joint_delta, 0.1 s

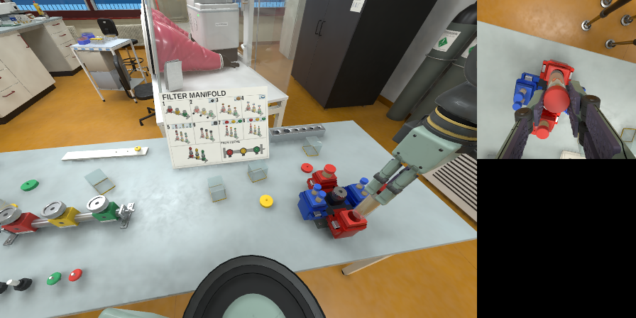R joints 106 110 -60 115 122 -106 -16, 494 -246 252, 0 0 -100, -56 83 0, 31. Torso joints 617. Base. Head 11 46. Camera 235 16 548, 68 14 -72, 20 -98 0

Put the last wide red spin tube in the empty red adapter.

R500498498503498502502469 B500500500
